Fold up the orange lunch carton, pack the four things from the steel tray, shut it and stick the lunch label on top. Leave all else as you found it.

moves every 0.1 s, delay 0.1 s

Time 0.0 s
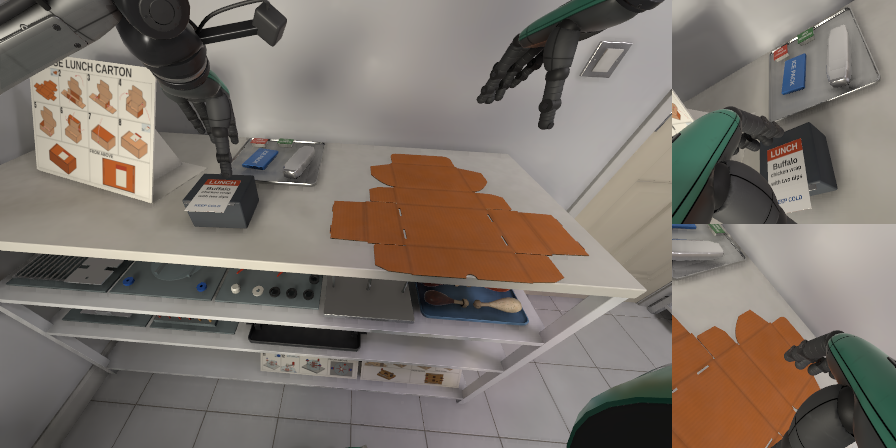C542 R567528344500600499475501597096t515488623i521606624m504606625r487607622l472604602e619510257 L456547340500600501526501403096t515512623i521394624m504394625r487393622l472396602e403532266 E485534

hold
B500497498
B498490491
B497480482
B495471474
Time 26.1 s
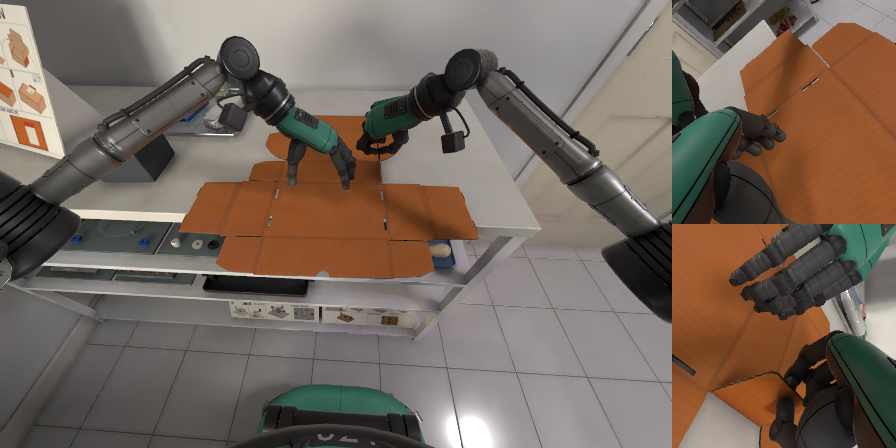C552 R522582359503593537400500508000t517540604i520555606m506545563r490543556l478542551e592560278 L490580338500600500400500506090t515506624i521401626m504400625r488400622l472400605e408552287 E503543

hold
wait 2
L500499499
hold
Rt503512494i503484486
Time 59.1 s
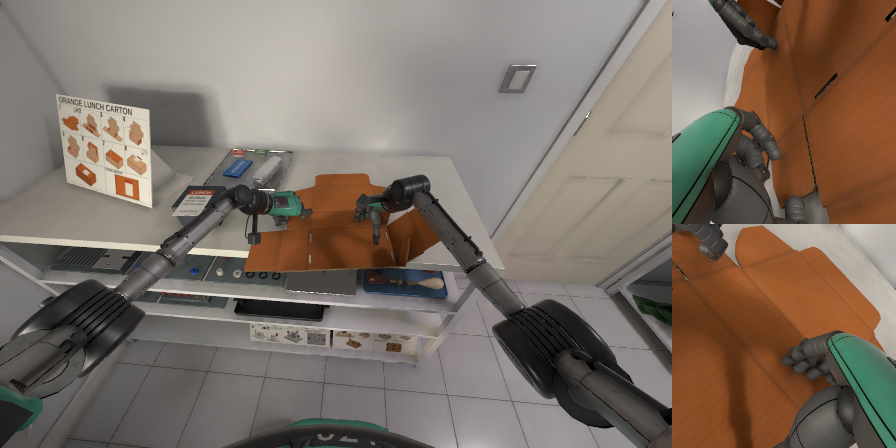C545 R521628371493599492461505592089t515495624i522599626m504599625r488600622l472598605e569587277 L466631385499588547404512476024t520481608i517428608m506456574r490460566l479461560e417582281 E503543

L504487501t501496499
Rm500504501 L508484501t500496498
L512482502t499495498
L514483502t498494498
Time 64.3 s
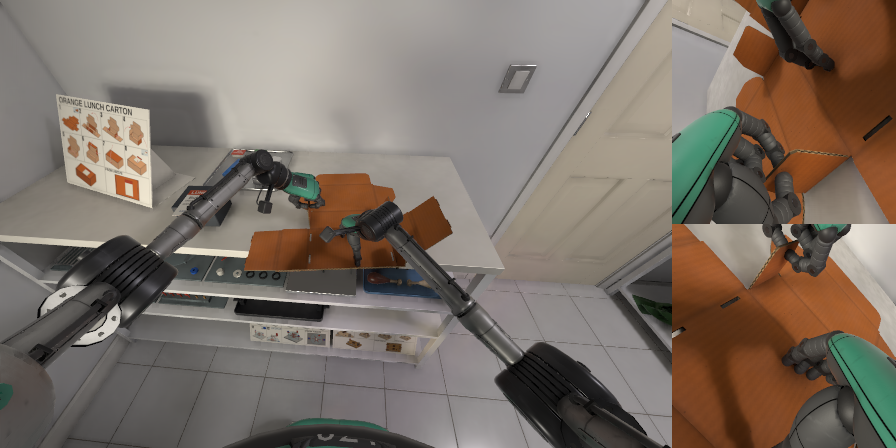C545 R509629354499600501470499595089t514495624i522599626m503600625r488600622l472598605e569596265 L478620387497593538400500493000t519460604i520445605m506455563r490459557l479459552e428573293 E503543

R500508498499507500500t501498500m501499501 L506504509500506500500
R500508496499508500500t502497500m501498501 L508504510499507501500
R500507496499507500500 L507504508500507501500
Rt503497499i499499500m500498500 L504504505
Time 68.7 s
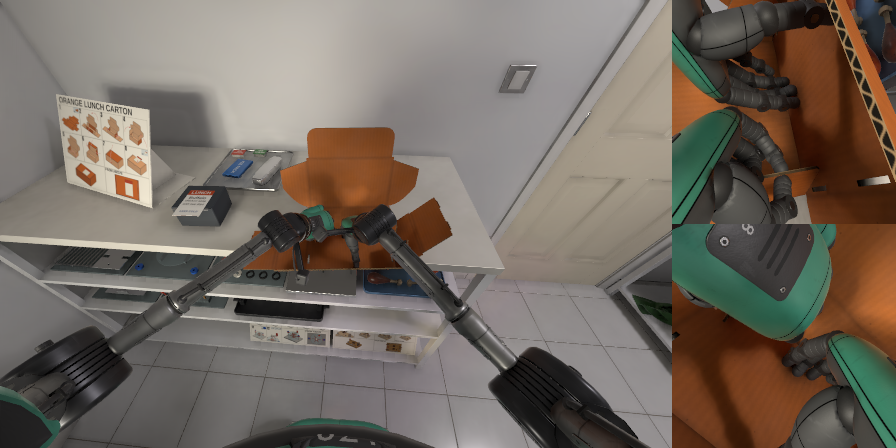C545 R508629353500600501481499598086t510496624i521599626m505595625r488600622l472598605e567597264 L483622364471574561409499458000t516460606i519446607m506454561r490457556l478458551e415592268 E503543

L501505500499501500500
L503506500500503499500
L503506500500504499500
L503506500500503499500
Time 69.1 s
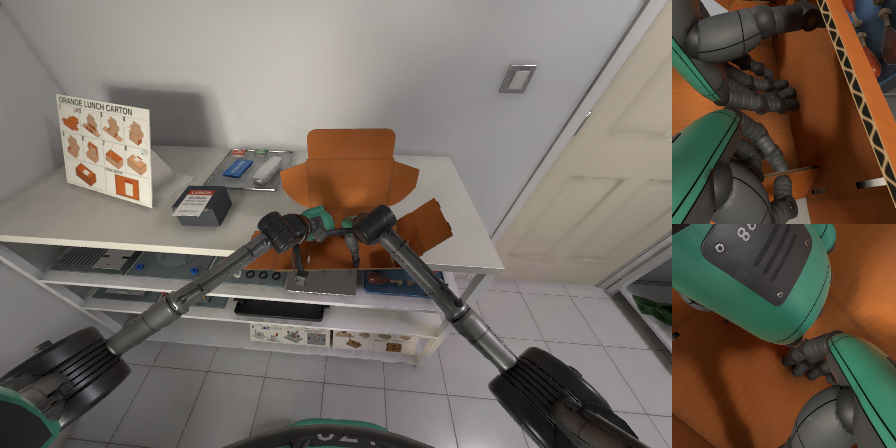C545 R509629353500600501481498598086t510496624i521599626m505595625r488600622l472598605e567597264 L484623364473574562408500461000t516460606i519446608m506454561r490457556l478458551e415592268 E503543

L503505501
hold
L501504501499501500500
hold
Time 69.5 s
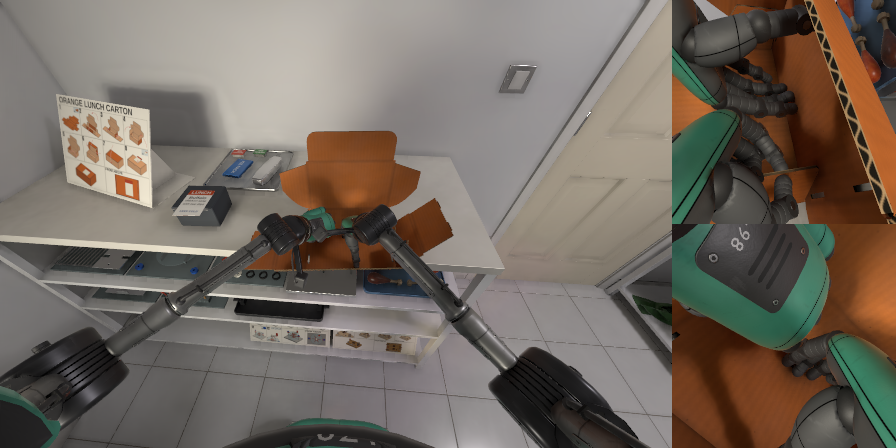C545 R509629353500600501481499598086t510496624i521599626m505595625r488600622l472598605e567597264 L484623364475573563407500463000t517460606i519446608m506454561r490457556l478458551e414591268 E503543

hold
Re504499500
Re513493506
R501510500e520486512
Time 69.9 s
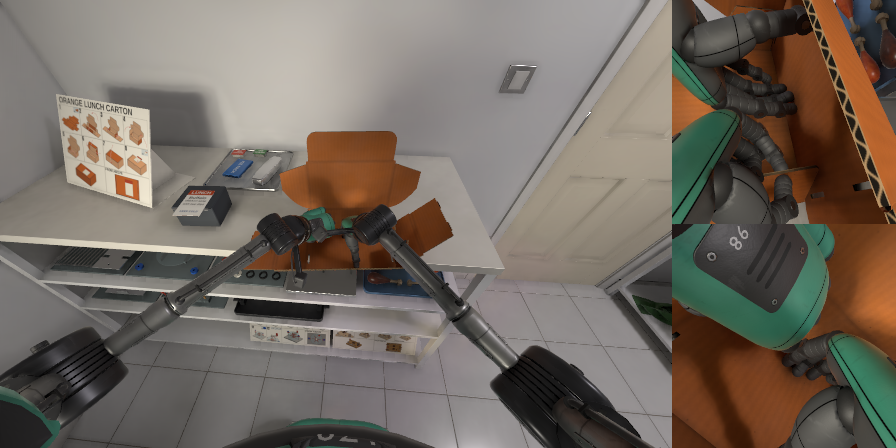C545 R509629353500600502481499598086t510496624i521599626m505595625r488600622l472598605e570596266 L484623364475573563407500463000t517460606i519446608m506454561r490457556l478458551e414591268 E503543

Re523482515
Re522480516
Re520479516
R501509499e517478515
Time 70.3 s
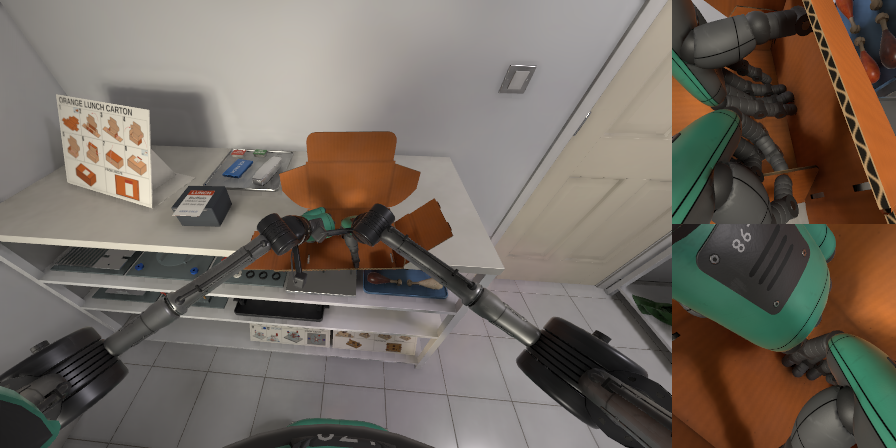C545 R509629353500600502481499598086t510495624i521599626m505594625r488600622l472598605e576589271 L484623364475573563407500463000t517460606i519446608m506454561r490457556l478458551e414591268 E503543

R503502499e515479513
R506483499e514482509
R508462499e513484507
R510449499501500501500t501498500i500501500
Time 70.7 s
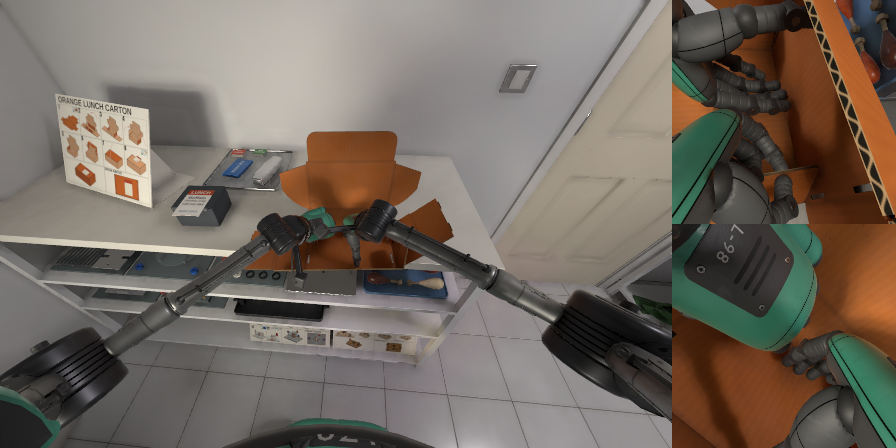C545 R511622351500600500482500598088t514495624i521599626m504599625r488600622l472598605e585579277 L485623363475574563407500463000t517460606i519446608m506454561r490457556l478458551e414591267 E503543

R513450496503498501500
R516452493505497501500
R522456491506497501500
R531463490506498501500
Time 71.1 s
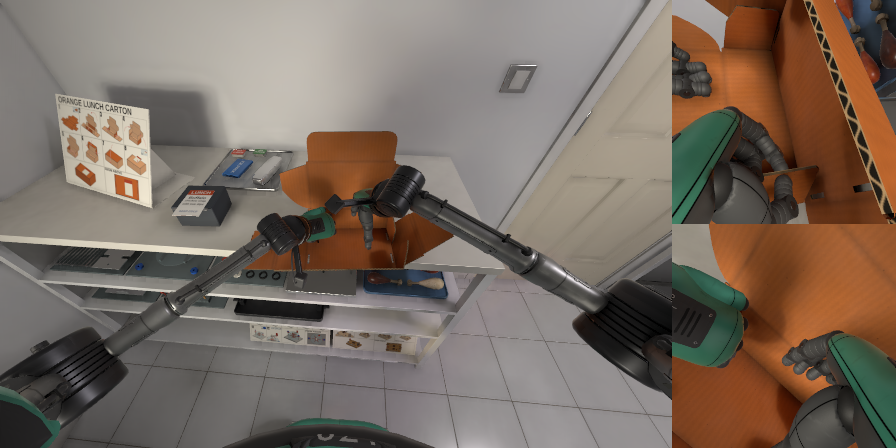C545 R516604349499600507479493598090t515494624i521600626m504599625r488600622l472598605e591575276 L485623363475573563407500463000t517460606i519446608m506454561r490457556l478458551e414591267 E503543

R539471490505499501500
R544478490504500501500e537483474
R547483492504501501500e537481470
R548488493503502501500e534481467
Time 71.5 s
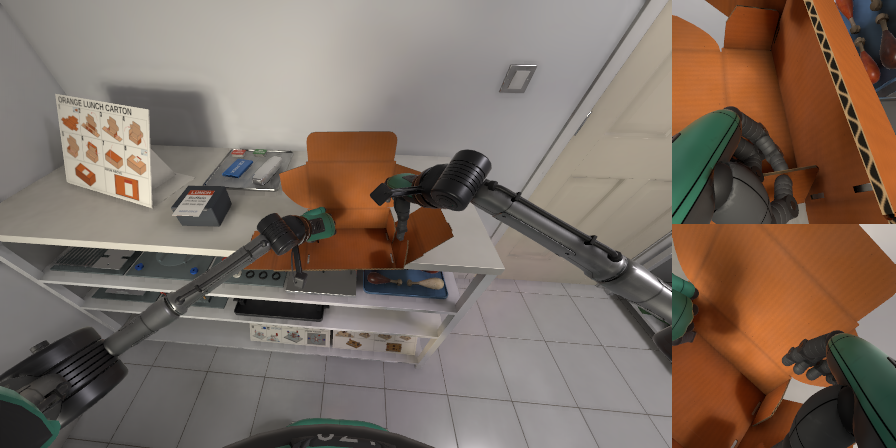C545 R535591345497599515479484596090t515494624i521600626m504599625r488600622l472598605e609567264 L484623364475573563407500463000t517460606i519446608m506454561r490457556l478458551e414591267 E503543

R549493494503502501500e531480464 Lt506481488
R550498496503502500500
R550502496503502500500
R550505497503501501500
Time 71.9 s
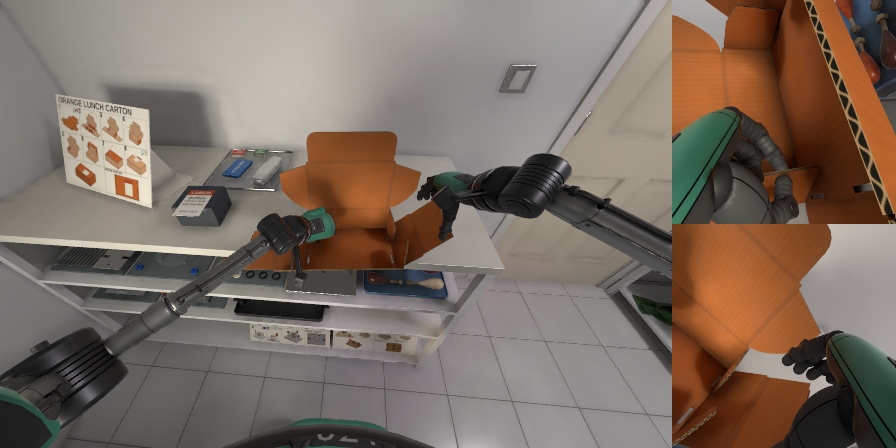C545 R556590343496598520482479596090t515494624i521600626m504599625r488600622l472598605e621558249 L484623364475573563407500463000t517460606i519446608m506454561r490457556l478458551e414591268 E503543

R548509497504502501500
R543516495509503501500
R533522494513504501500
R518525492515503501500
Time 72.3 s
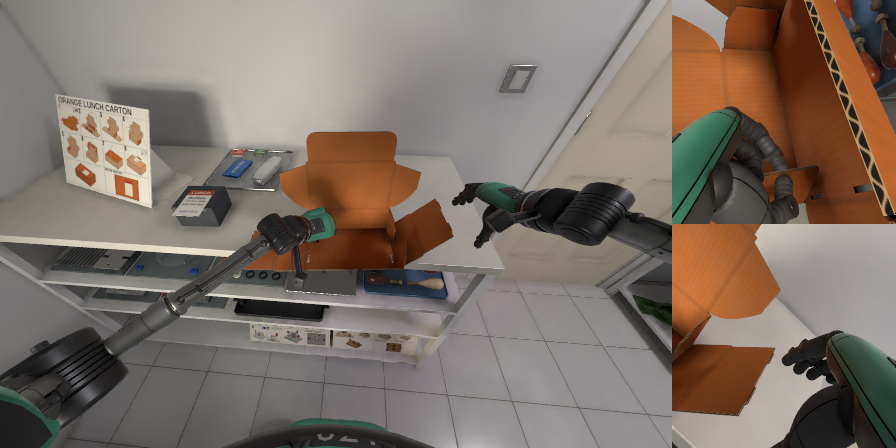C545 R574596341496594533486467593090t515494624i521600626m504599625r488600622l472598605e628546233 L484623364475573563407500463000t517460606i519446608m506454561r490457556l478458551e414591268 E503543

R507526492515502502500
R501526492515502502500
R500526493515503502500
R500526493516503502500
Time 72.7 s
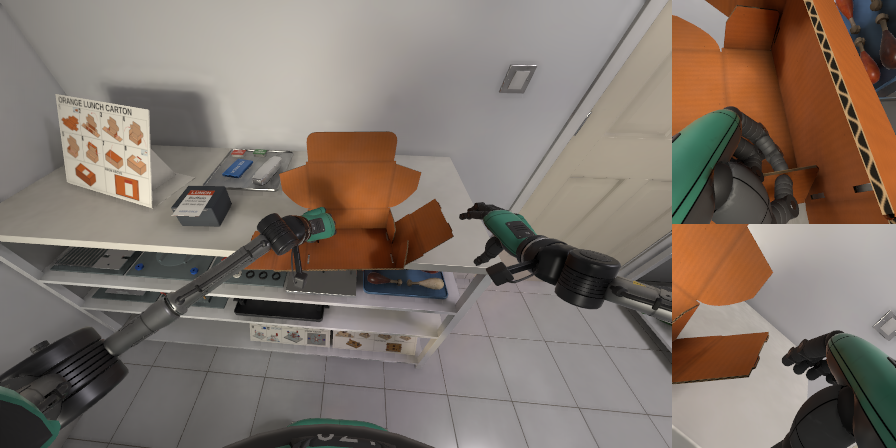C545 R576607338495585553491447584090t515494624i521600626m504599625r488600622l472599605e628547229 L484623364475573563407500463000t517460606i519446608m506454561r490457556l478458551e414591268 E503543

R499527493517503502500
R491520494512503501500e494526500
R481509497506503501500e494522504
R475501500502504500500e493522505
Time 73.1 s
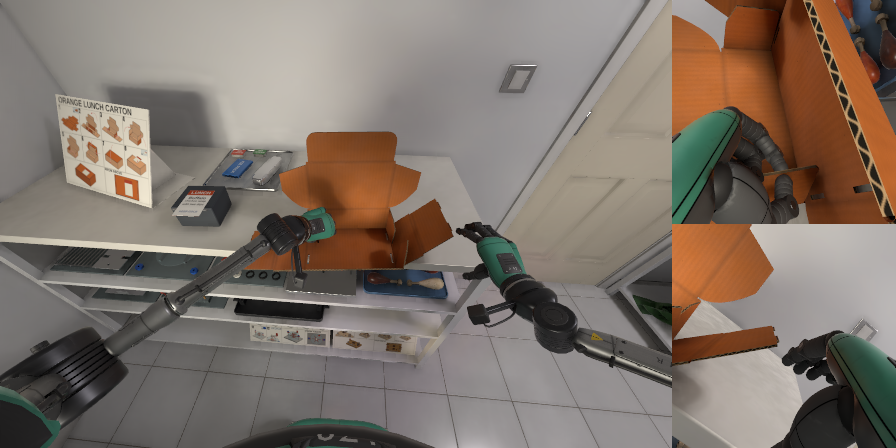C545 R572614336496574567495433574090t515494624i521600626m504599625r488600622l472598605e626557229 L484623364475573563407500463000t517460606i519446608m506454561r490457556l478458551e414591268 E503543

R474501499500504500500
R474501499500504500500
R474501499500504500500
R474499498499506500500
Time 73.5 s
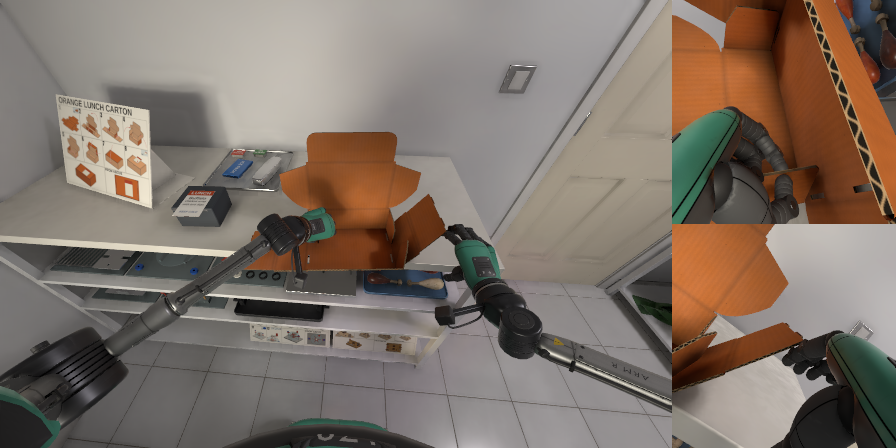C545 R561615336500574567500433574090t515494624i521600626m504599625r488600622l472598605e622567231 L484624364475573563407500463000t517460606i519446608m506454561r490457556l478458551e414591268 E503543

R474496496499508500500
R474494495499509500500
R474493494499509500500
R473494495499509500500i500499499
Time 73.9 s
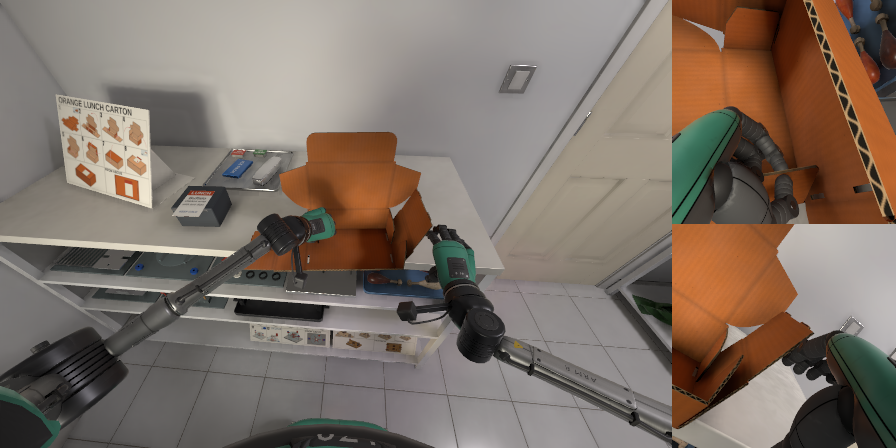C545 R551613333508575565510434575090t515494624i521600626m504599625r488600622l472598605e614579234 L484624364475573563407500463000t517460606i519446608m506454561r490457556l478458551e414591267 E503543

R471496498499509500500e470532514
R471497499499510500500e468529519
R471497499498509500500e467525520
R479497500499506500500i500501500
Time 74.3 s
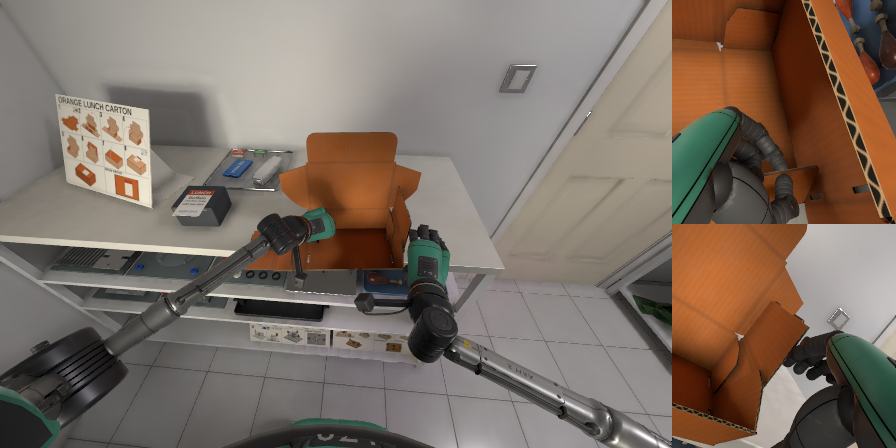C545 R539611332517576562520435574090t515494624i521598625m504599625r488600622l472598605e601592241 L485623363475574563407500463000t517460606i519446608m506454561r490457556l478458551e414591267 E503543

hold
R498500500i501501500
hold
hold
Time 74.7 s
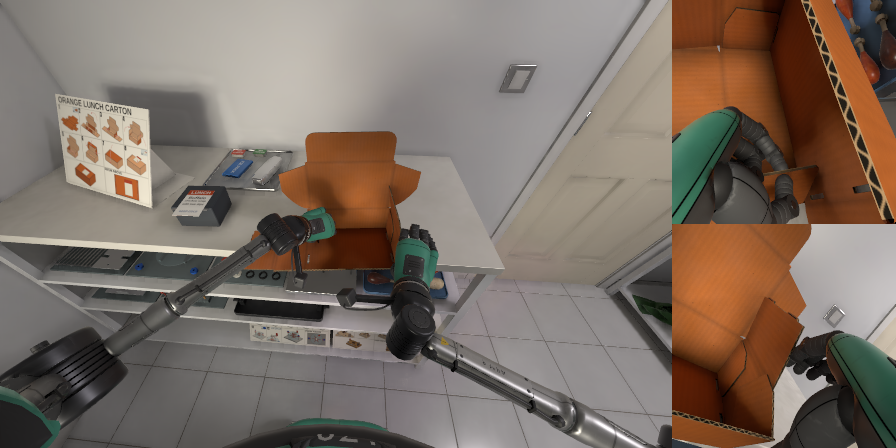C545 R536610332518576562522435573090t515494624i520599625m504599625r488600622l472598605e598594242 L484623363475574563407500463000t517460607i519446608m506454561r490457556l478458551e414591267 E503543

Ri501501501
hold
R500500501 L500505501500500499500
R500500502499500500500i501499500 L500508501501500499500
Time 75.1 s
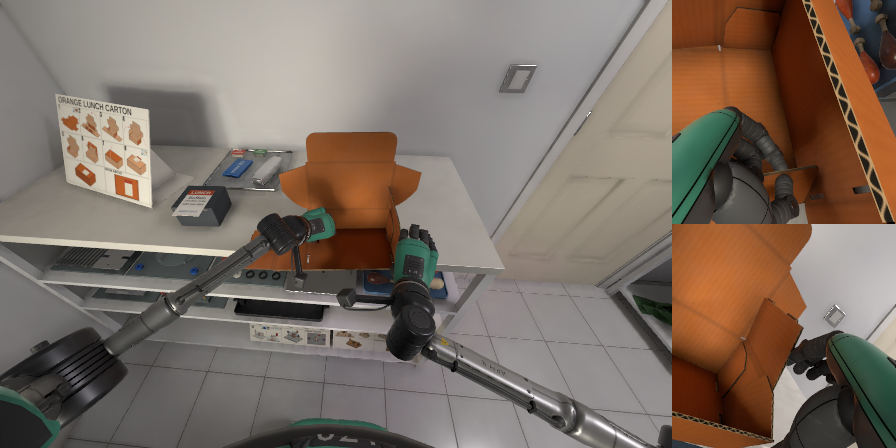C545 R536610332518576562522435573091t515494624i521600626m504599625r488600622l472598605e598594242 L485623363475573563407500463000t517460607i519446608m506454561r490457556l478458551e414591268 E503543

R500499509498499500500 L500510500501500500500
R499498517496498501500 L499511501501500500500
R499498522495498501500
R500499523495498501500
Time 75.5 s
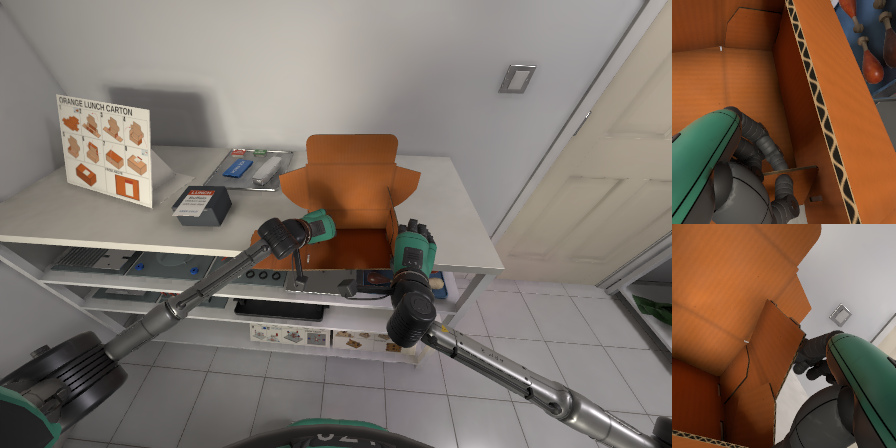C545 R536610337516579559521439577091t515494624i521599626m504599625r488600622l472598605e597593246 L485624364476572566407502463000t518460606i519446608m506454561r490457556l478458551e414592267 E503543

R500499523495498501500 Lt503482488i504515489
R500498521496498501500t501501500
R500498514
R500500506499499500500t501503501
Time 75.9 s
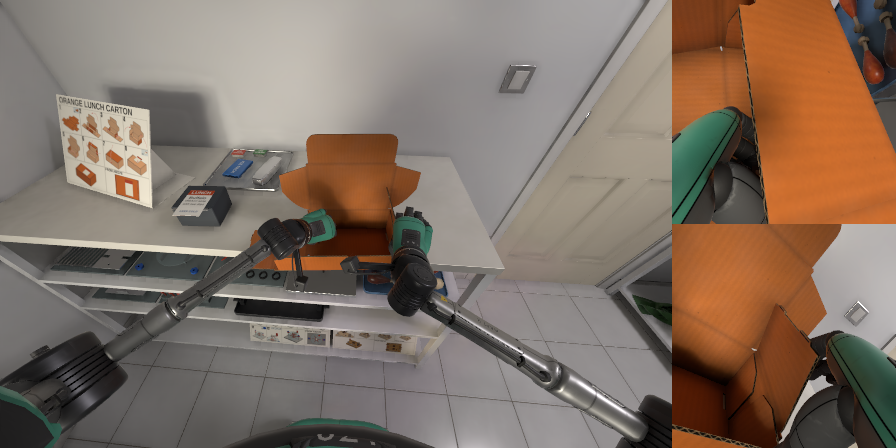C545 R536609344513583555520444580092t514492624i521600626m504599625r488600622l472599605e595593249 L485624364476572565407502463000t517460606i519446608m506454561r490457556l478458551e414592267 E503543

hold
Rt501504501
R500501503
R500501505500501500500
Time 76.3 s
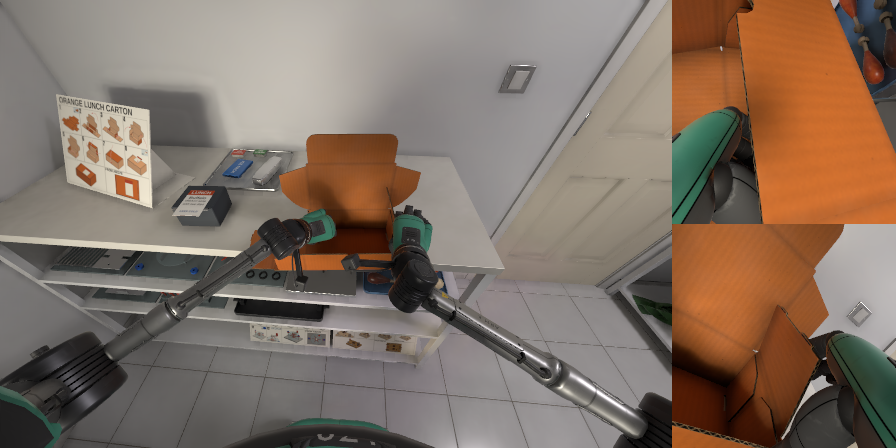C545 R536609345513583555519444581091t515494624i521600626m504599625r488600622l472598605e595593250 L485624364476572565407502463000t517460606i519446608m506454561r490457556l478458551e414592267 E503543

R500501506t501503500i500500499
hold
hold
Rt501503501
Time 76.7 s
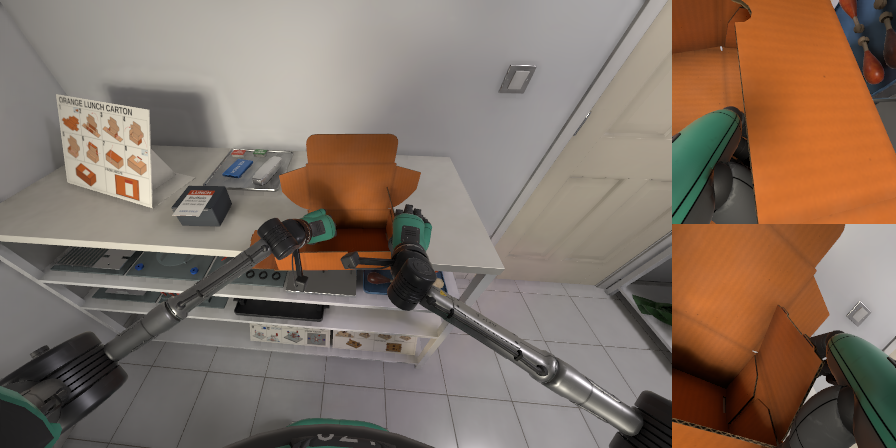C545 R536609345513583555520444580090t515494624i521599625m504599625r488600622l472598605e595593250 L485624364476572565407502463000t517460606i519446608m506454561r490457556l478458551e414592267 E503543

hold
R498500503499500500500e501498504
R489500505497495501500i499500501
R480499507495490501500
R481500506494489501500t502503501i500499501
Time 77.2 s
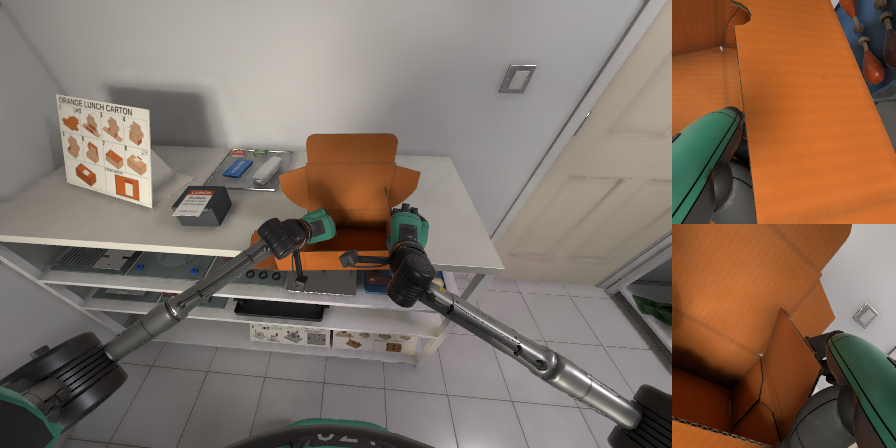C545 R532609347509585552515447583089t514495624i518600625m504599625r488600622l472598605e594592253 L485624364476572565407502463000t517460606i519446608m506454561r490457556l478458551e414592267 E503543

R487501505495489500500
R491501504496490500500
R492501503497490501500
R494502503498493501500t503503501i504498501
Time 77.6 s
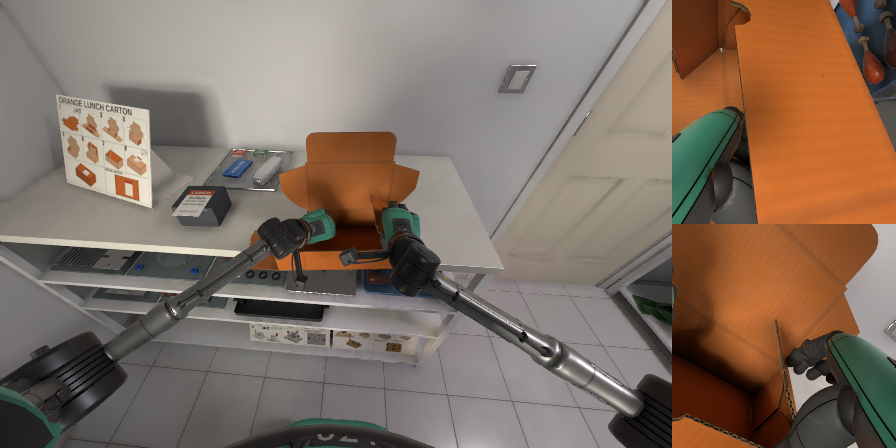C545 R529609347503587548505451587091t514494624i518600625m504599625r488600622l472599605e596590254 L485624364476572565407502463000t517460606i519446608m506454561r490457556l478458551e414592267 E503543

hold
R498502502499499500500i504497501
Ri504497500
Rt503504501
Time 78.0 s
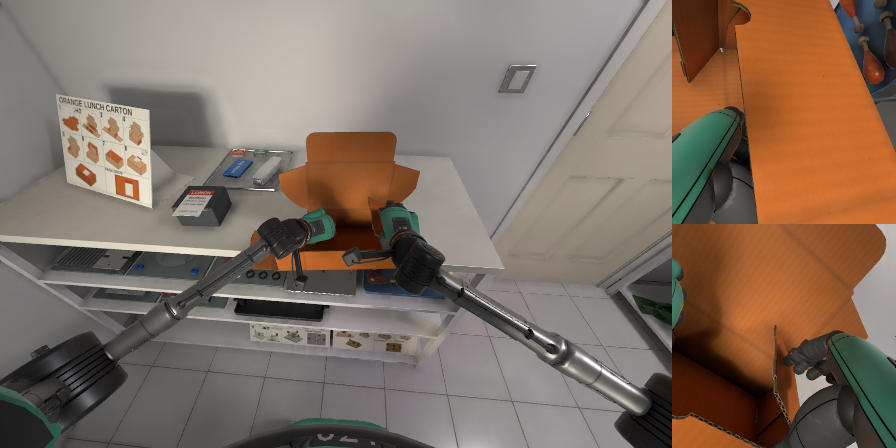C545 R528609347501588547502453588091t515494625i520600626m504599625r488600622l472598605e597589254 L485624364476572565407502463000t517460606i519446608m506454561r490457556l478458551e414592267 E503543

R497502502498498500500i504498500
R493503503495494499500
R490504504493490499500
R490505504491488499500t502504500i502497501
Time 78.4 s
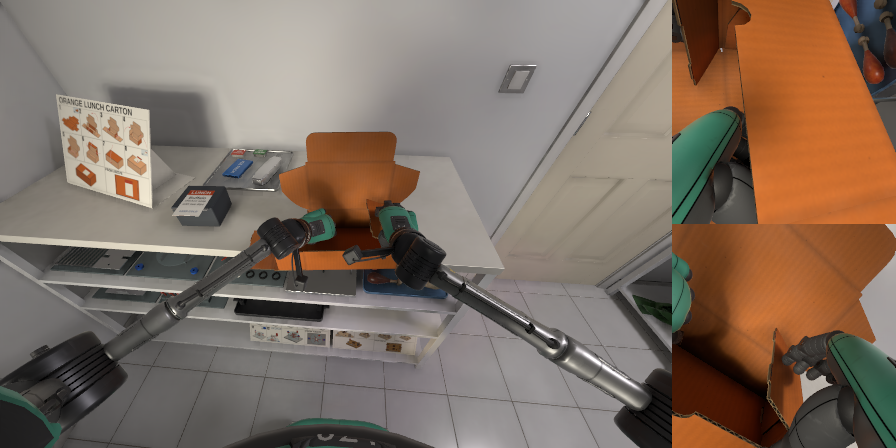C545 R526609348499590544497456590090t515494625i522599625m504599625r488600622l472598605e597588255 L485624364476572565407502463000t517460606i519446608m506454561r490457556l478458551e414592267 E503543

R490506505491488499500i501498501
R490506505491488499500i500498501
R491505505492490500500
R495503504495494500500t501504501
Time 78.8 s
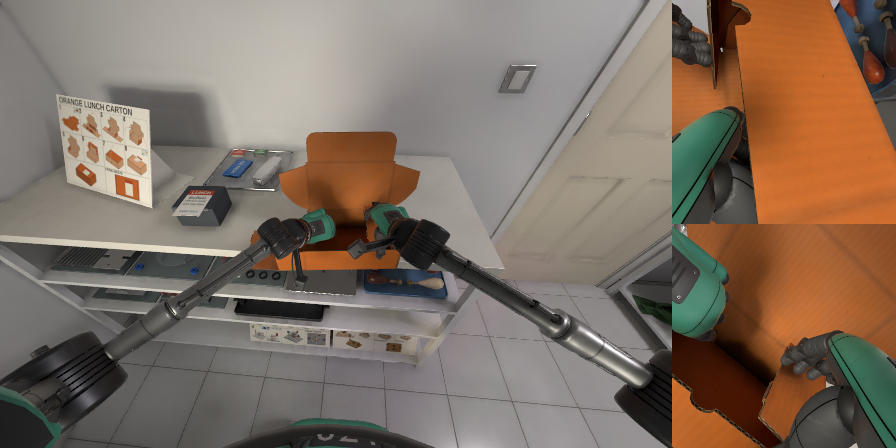C545 R522611348493595530479469593089t516494624i523598626m504599625r488600622l472598605e598584260 L485624364476572565407502463000t517460606i519446608m506454561r490457556l478458551e414592267 E503543

Ri499499500
Rt500504501i498501499
Ri498502499
R500503502498500499500
R500505503494499498500i500501500
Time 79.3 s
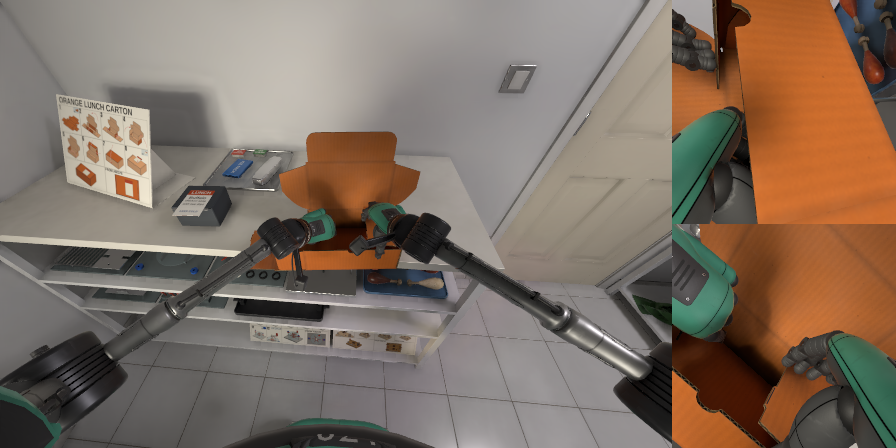C545 R521612348493596528477471593090t516495624i521599625m504600625r488600622l472598605e598584261 L485624364476572565407502463000t517460606i519446608m506454561r490457556l478458551e414592267 E503543

R500507504491498498500
R499508505489497498500
R499508504490497498500t499503501e497492512
Rt499502501
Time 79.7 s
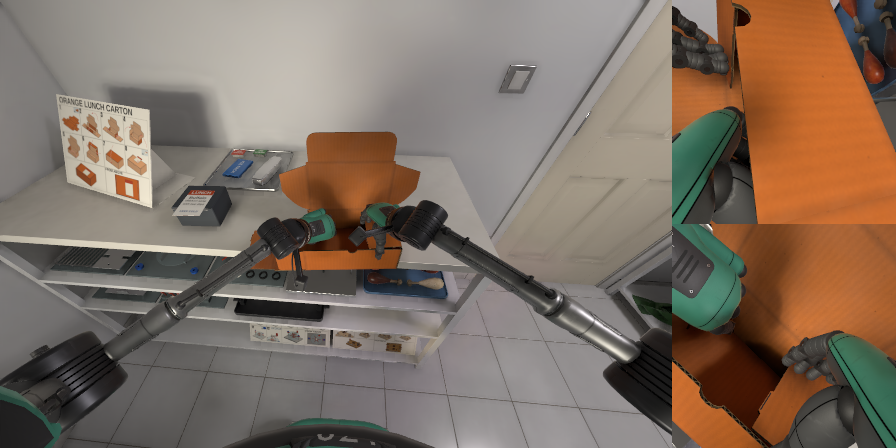C545 R521614349495599516473483595089t516495624i521599625m504600625r488600622l472599605e597582265 L485624364476572565407502463000t517460606i519446608m506454561r490457556l478458551e414592267 E503543

R501503503498499499500t499502501
hold
Rt498502500
R501503503498500500500m501499501
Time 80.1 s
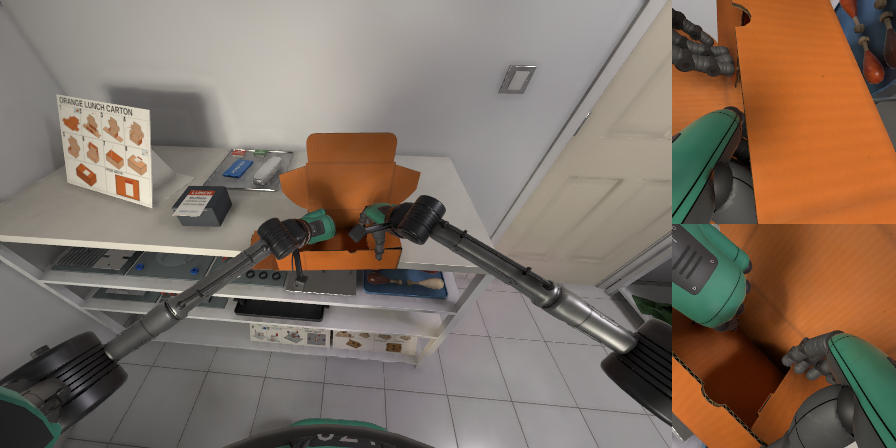C545 R521614349496599514472486595090t516495625i521599625m504600625r488600622l472598605e597581267 L485624364476572565407503463000t517460606i519446608m506454561r490457556l478458551e414592267 E503543

R502506503492501498500
R503508504487501496500
R502508504487500495500t498502500m500499500
R503507504490500494500t498501500m499500499
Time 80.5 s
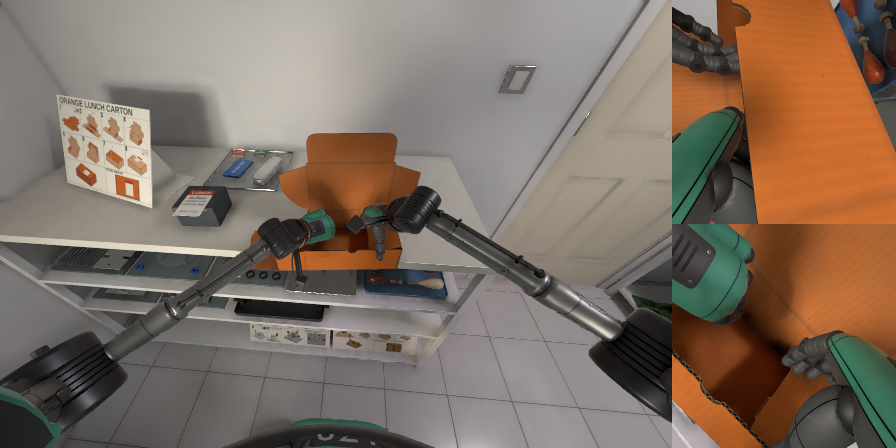C545 R522616349500600502473498596089t516495625i521599625m505599626r488601622l472598605e595580270 L485624364476572565407503463000t517460606i519446608m506454561r490457556l478458551e414592267 E503543

R503506503491500494500
R503505503492500495500t497501500
Rm500501500r499498500
hold
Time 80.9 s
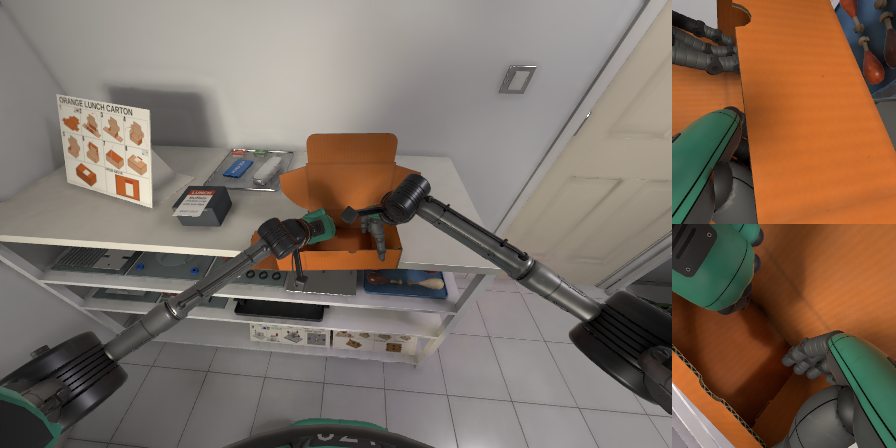C545 R523618349508599490473512596090t515494624i521599625m504599625r488601621l472598605e590578275 L485624364476572565407503463000t517460606i519446608m506454561r490457556l478458551e414592267 E503543

R502502502
Rr499497501
R502503501501500501500
R504504496507499504500
R506505491512499507500t498502501r499496501
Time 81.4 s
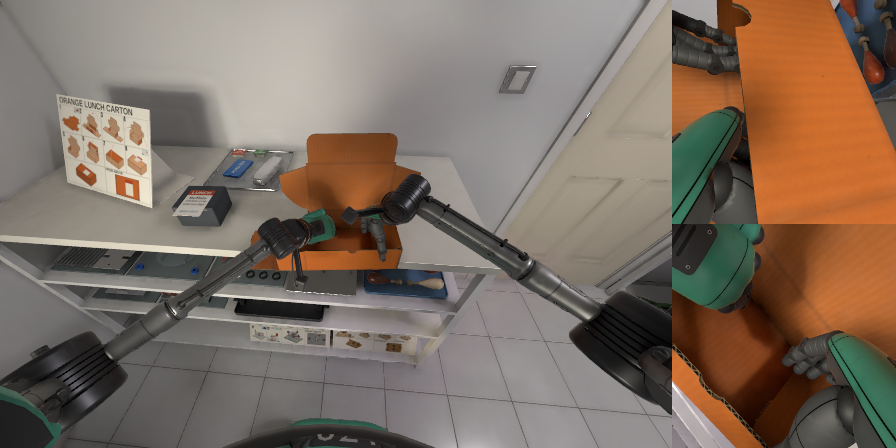C545 R523618349507599492472510596090t514494624i521599625m504599625r488601621l472599605e590578275 L485624364476572565407503463000t517460606i519446608m506454561r490457556l478458551e414592267 E503543

R507505489514498509500
R506505489514498509500t501500500
R505505490515498509500t502499499
R504504491513496507500
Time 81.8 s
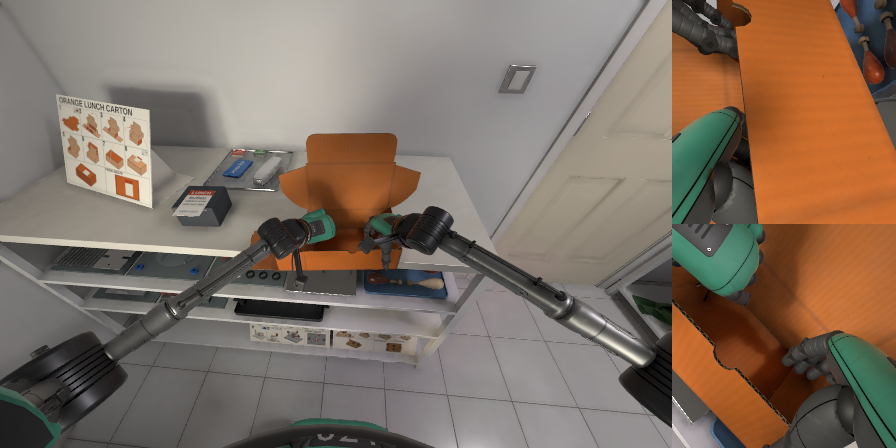C545 R525620344493599516469483594089t514496625i521599625m504599625r488600622l472598605e602581260 L485624364476572565407503463000t517460606i519446608m506454561r490457556l478458551e414592267 E503543

R507503493508491502500
R509502496505487498500r499497500
R510502498503485496500
R510502499503484495500
